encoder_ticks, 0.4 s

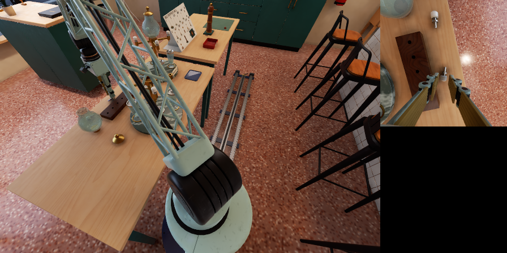R joints 28 51 86 0 43 -98, 808 -418 59, 0 0 -100, 94 -34 0, 32. Torso joints 54. Base. Camera 9 140 727, 24 -58 -78, -93 -38 0
2369,2623,3031,2048,2541,929,32,54,0,0,2048

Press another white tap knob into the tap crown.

2369,2643,3036,2048,2514,928,32,54,0,0,2048
